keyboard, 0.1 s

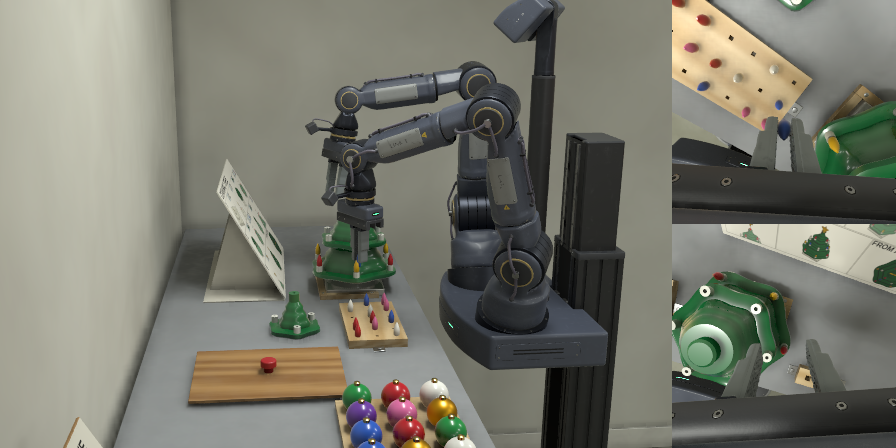R -3 445 2025, -15 98 -8, -46 0 89, 42. L 52 538 1760, 0 100 0, -58 0 82, 12. Base. Camera 1524, 0 26 97, 100 0 0

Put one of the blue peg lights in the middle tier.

R> a6 f1 w11 k1 q3 j1 L> a9 r8 w18 x4
